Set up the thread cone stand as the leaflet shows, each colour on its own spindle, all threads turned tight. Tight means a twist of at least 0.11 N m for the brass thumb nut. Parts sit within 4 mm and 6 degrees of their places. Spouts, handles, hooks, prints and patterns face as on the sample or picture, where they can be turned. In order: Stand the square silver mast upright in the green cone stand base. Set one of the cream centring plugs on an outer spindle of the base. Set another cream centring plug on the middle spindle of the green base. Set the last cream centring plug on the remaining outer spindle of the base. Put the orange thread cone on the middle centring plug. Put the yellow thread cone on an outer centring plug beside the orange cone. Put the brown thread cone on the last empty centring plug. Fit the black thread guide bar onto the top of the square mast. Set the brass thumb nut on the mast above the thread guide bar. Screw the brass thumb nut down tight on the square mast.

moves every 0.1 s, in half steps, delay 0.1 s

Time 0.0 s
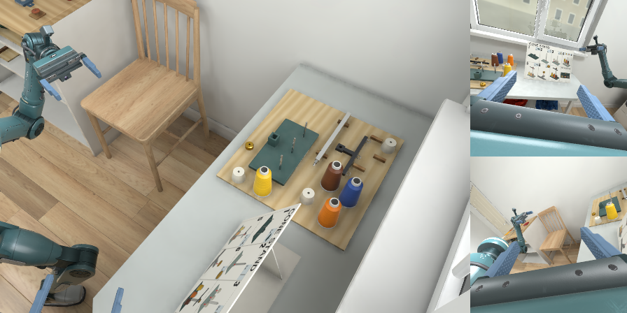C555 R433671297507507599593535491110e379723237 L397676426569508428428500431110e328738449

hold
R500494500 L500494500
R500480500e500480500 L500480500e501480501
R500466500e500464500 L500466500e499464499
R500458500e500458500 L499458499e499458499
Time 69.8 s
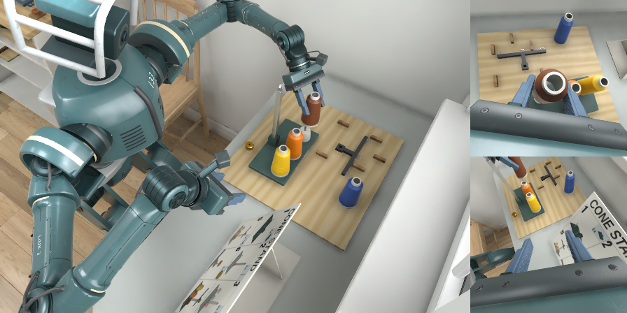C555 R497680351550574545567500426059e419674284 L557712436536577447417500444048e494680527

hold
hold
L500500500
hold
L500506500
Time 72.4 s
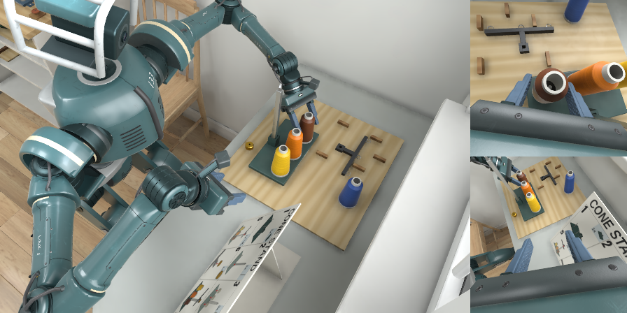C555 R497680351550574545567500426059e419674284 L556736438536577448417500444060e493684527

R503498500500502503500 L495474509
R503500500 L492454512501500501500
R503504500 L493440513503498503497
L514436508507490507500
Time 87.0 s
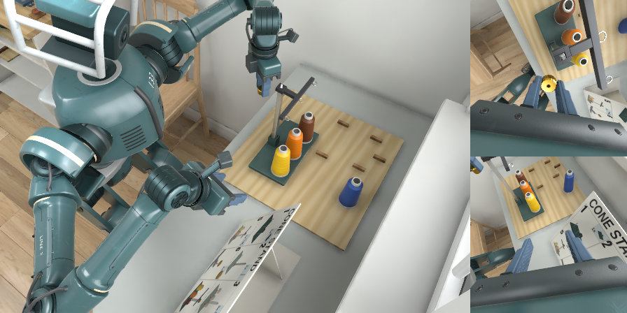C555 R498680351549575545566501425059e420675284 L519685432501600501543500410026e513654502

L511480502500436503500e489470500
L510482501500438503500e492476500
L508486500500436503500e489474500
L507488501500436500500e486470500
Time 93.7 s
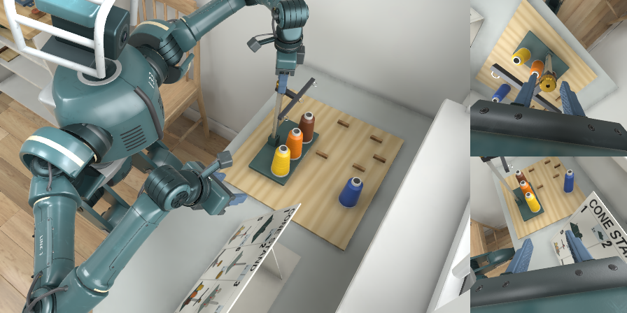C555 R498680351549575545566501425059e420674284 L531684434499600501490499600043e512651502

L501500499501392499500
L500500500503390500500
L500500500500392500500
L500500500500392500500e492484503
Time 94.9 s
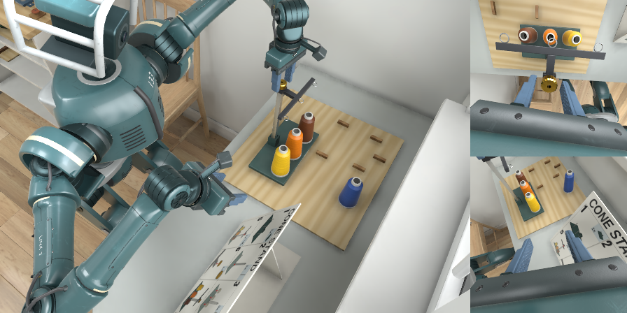C555 R498680351549575545566501425059e420674284 L531684434498600501447500415043e508643503

L500500500501392499500
L500498500501392499500
L500500500501392501500e491482497
L500500500501390501500
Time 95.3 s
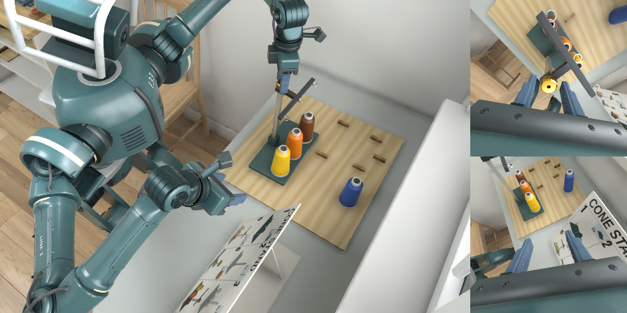C555 R498680351549575545566501425059e420675284 L531684434499600501526501403043e505639503

L499500499501392499500
L499500499501396499500
L500500500501406499500e490482496
L501500501501422501500
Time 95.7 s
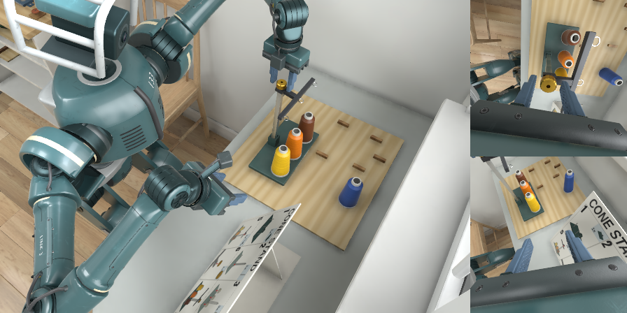C555 R498680351549575545566501425059e420674284 L531684434499600501588502452043e503635503

L500500500500456500500
L500500500500484500500
hold
hold
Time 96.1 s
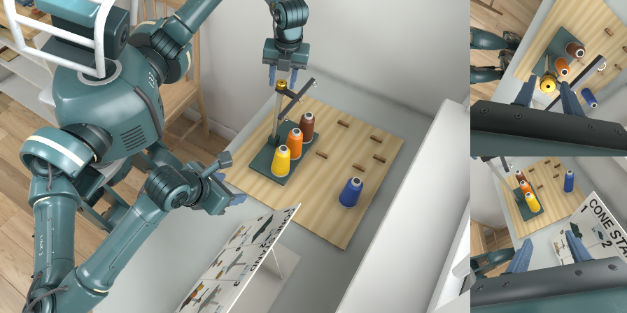C555 R498680351549575545566501425059e420674284 L531684434498600501598502479043e503634502

L500500500500502500460
L500500500500502500460
L500500500500500500460
hold
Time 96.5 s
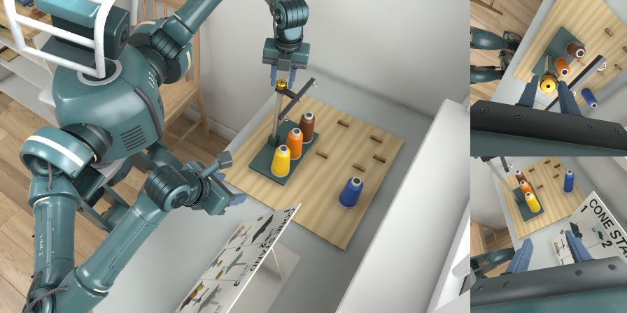C555 R498680351549575545566501425059e420674284 L531684434498600501598502478028e503634502

hold
hold
L500500500500506500500
L500500500500532500500
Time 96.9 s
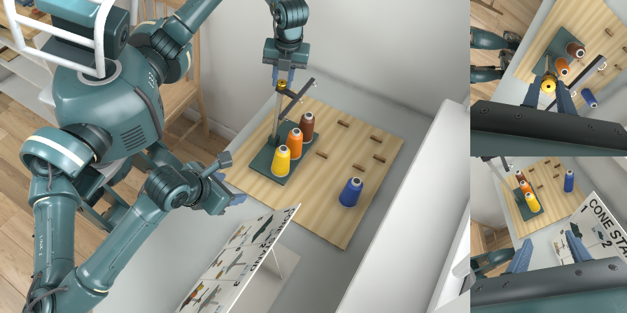C555 R498680351549575545566501425059e420674284 L531684434498600501597502477027e503634502

L500500500500562500500
L500500500500586500500e507512501
L500500500499602501500
L501500501499608501500
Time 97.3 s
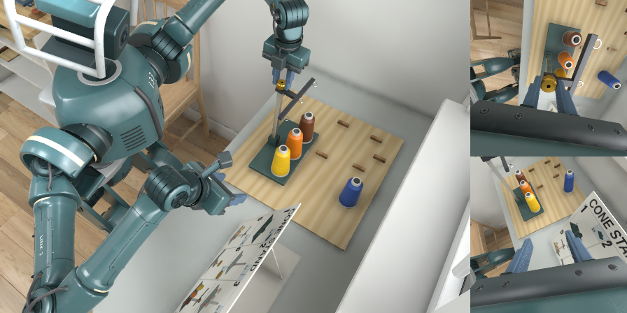C555 R498680351549575545566501425059e420675284 L531684434498600501566502425027e505637503

L501500501499608499500e509514503
L500500500499610499500
L499500499500608500500
L500500500499608501500e506512500
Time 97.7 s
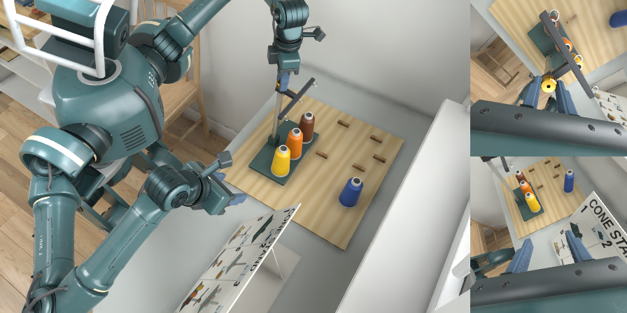C555 R498680351549575545566501425059e420674284 L531684434499600501489501401027e507641503

L501500501499608501500
L500502500500608500500
L500502500499608499500
L500502500497610500500e506510500
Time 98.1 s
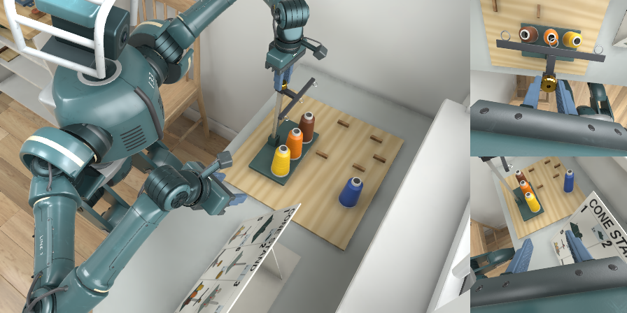C555 R498680351549575545566501425059e420675284 L531684434498600501420499440027e509644503

L500502500499608501500
L500502500500608500500
L500502500500610500500
L501502501497608500500e504510501
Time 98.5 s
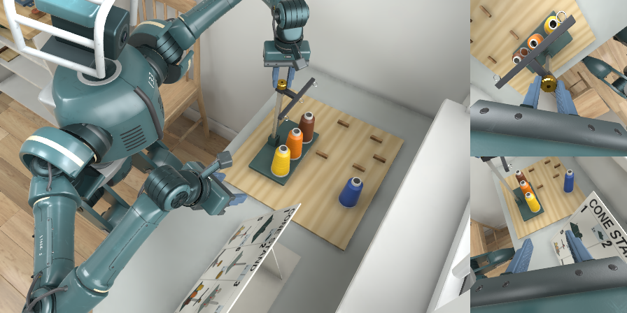C555 R498680351549575545566501425059e420674284 L531684434498600501402498519027e510647502

L501502501497608500500
L500502500499608499500
L500502500499610499500
L501502499499608501500e504508498
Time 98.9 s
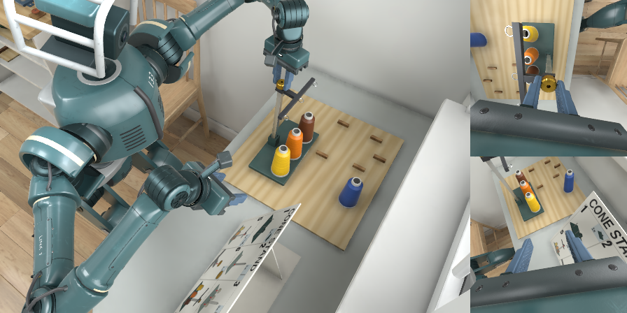C555 R498680351549575545566501425059e420674284 L531684434499600501448498585027e511650502

L501502499499608501500
L500502500499608499500
L500502500497606500500
L500502500499594501500e503508500
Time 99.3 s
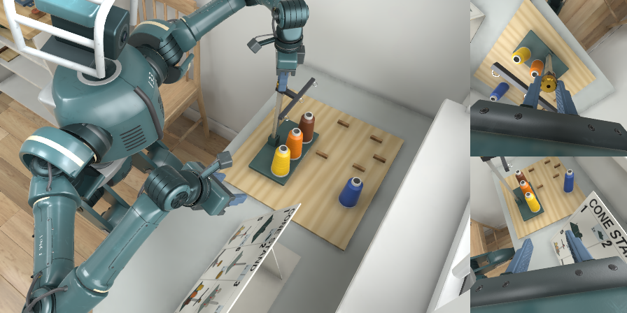C555 R498680351549575545566501425059e420674284 L531684434499600501526499596027e513652502

L500502500500576500500
L500502500500546500500
hold
L501502501500502500500
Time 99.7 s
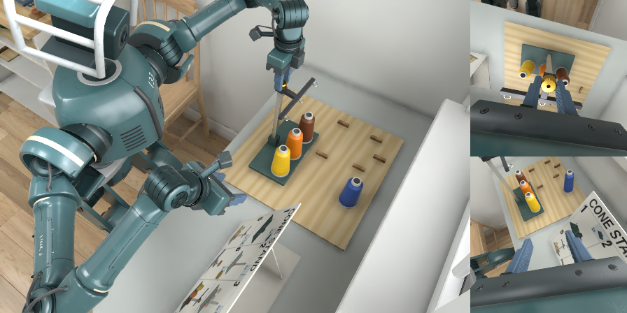C555 R498680351549575545566501425059e420675284 L531684434499600501559500581027e513653502

hold
L500502500
L500502500500498500516
hold
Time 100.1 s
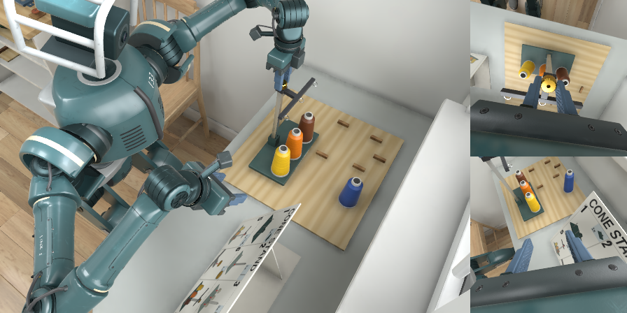C555 R498680351549575545566501425059e420674284 L531684434499600501559500581027e513653502

hold
L501500499500500500500
L500500500500494500500
L500500500500468500500
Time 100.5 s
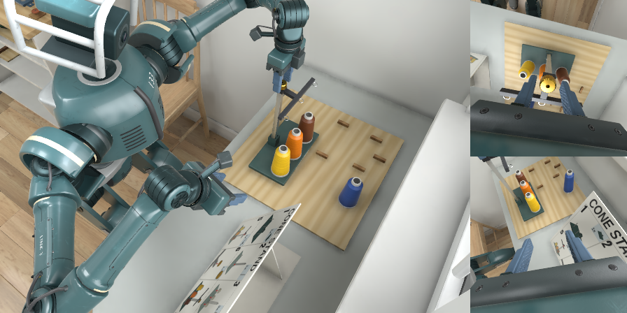C555 R498680351549575545566501425059e420675284 L531684434498600501558500582043e513653502

L500498500500438500500
L500498500501414499500e494486500
L500500500503398500500
L500500500501392501500
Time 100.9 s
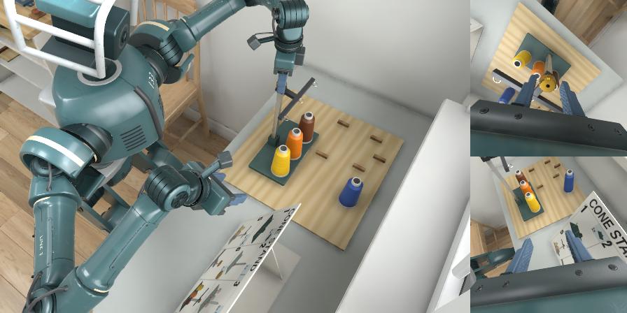C555 R498680351549575545566501425059e420675284 L531684434499600502500498600043e512651502

L500500500500392500500e493486502
L500500500501390499500
L499500499501390499500
L500500500501392499500
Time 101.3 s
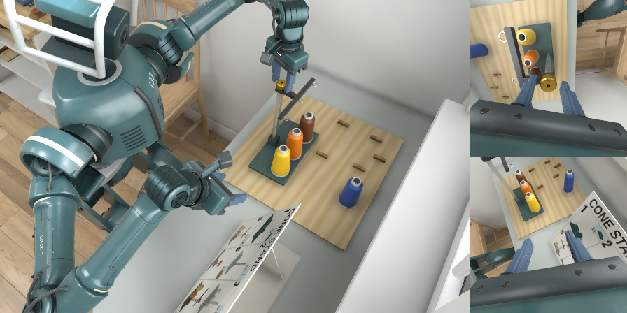C555 R498680351549575545566501425059e420675284 L531684434499600501426498568043e511649502

L500500500500392500500e493486502
L500500500500392500500
L500500500503392500500
L500500500503392500500e493484499
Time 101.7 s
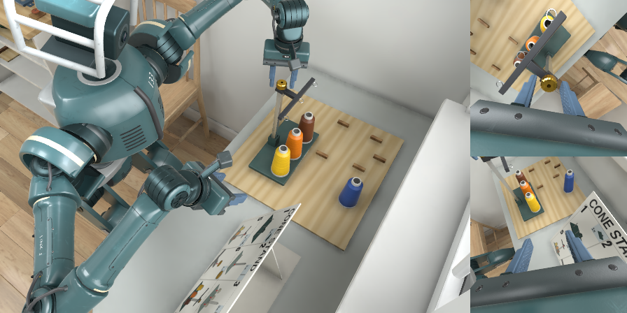C555 R498680351549575545566501425059e420674284 L531684434498600501400498492043e510646503

L500500500501392499500
L500500500501392499500
L500500500500392500500e492486500
L500500500500392500500
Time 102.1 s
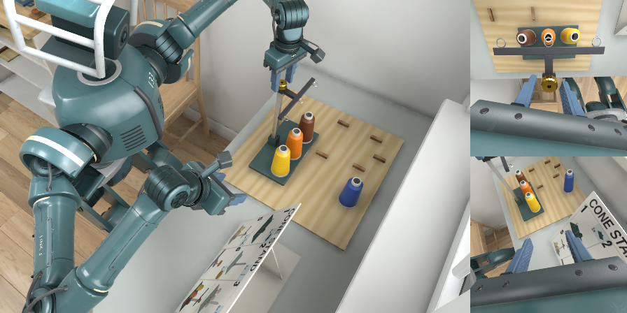C555 R498680351549575545566501425059e420675284 L531684434498600501438500421043e508643503

L500498500501392499500
L501500499501392499500e491482497
L500500500501392499500
L499500499500392500500
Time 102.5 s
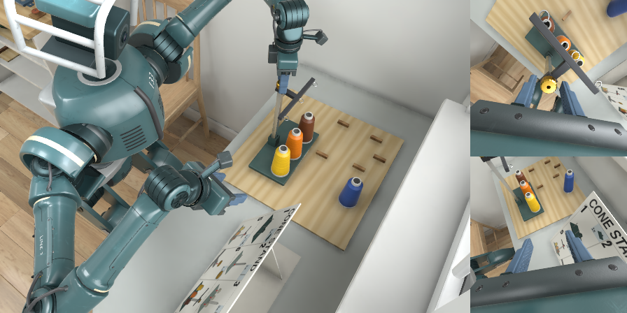C555 R498680351549575545566501425059e420675284 L531684434499600501516501401043e506640503

L500500500500392500500
L500500500501392501500e490480496
L500500500501394501500
L500500500501404499500
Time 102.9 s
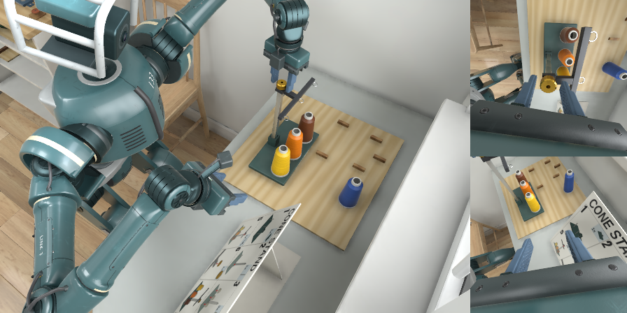C555 R498680351549575545566501425059e420674284 L531684434498600501583502445043e504636503

L500500500501424499500
L500500500500456500500
hold
hold
